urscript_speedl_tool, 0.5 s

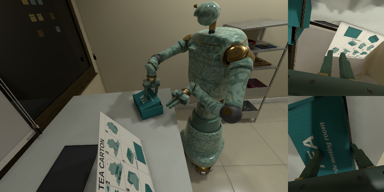R -16 532 824, -13 99 -5, 94 14 32, 67. L 89 515 658, -82 17 -55, 56 1 -83, 16. Base. Camera 631, -7 54 84, 99 13 0

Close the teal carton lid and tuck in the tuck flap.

speedl(in_tool([-0.001, 0.044, -0.032, -0.26, 0.01, 0.00]), a=5) # right
rq_move(42) # right
speedl(in_tool([0.000, 0.000, 0.000, 0.00, 0.00, 0.00]), a=5) # left
rq_move(217) # left
set_base([0.000, 0.000, 0.000])
